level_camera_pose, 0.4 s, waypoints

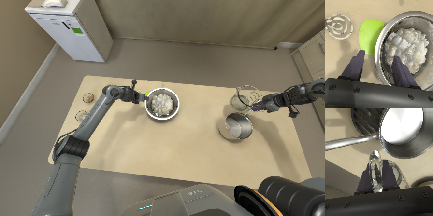R 568 618 244, -14 98 12, -66 0 -75, 18. L -140 708 355, 25 90 36, 95 -15 -27, 58. Base. Camera 1613, 0 93 36, 100 0 0
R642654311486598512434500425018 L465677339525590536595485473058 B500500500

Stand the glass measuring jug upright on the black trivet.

R663654290491598518408499460000 L465676339525590536595484473058
